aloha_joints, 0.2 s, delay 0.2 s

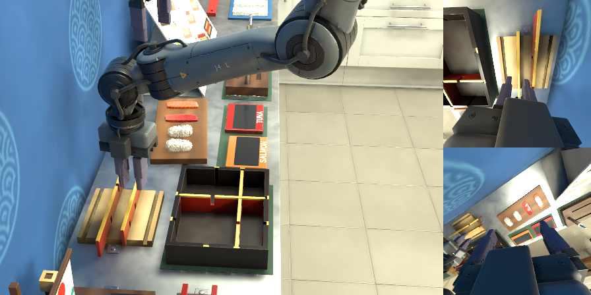R joints 22 -7 -17 74 -1 -97 20, 536 -76 269, 0 0 -100, 0 -100 0, 94. L joints 5 -6 -1 66 19 -71 81, 432 208 84, -1 0 -100, 99 14 -1, 24. Torso joints 786. Base. Camera -104 996 784, 34 -76 -56, -91 -41 0
[0.095, -0.113, -0.016, 1.160, 0.339, -1.246, 1.415, 0.25, 0.383, -0.128, -0.301, 1.283, -0.026, -1.685, 0.351, 1.00, 0.786, 0.000, 0.000, 0.000]

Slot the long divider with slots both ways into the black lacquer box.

[0.232, -0.131, 0.072, 0.985, 0.386, -1.182, 1.512, 0.26, 0.383, -0.128, -0.300, 1.283, -0.026, -1.685, 0.351, 1.00, 0.786, 0.000, 0.000, 0.000]
